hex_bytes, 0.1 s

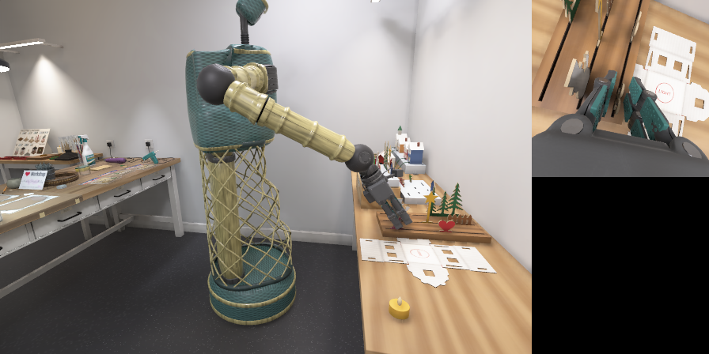R 399 377 799, 54 83 -13, -24 0 -97, 24. Base. Camera 434, -1 27 96, 100 5 0

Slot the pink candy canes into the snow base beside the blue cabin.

7FD8067FE800800800FFF800800800
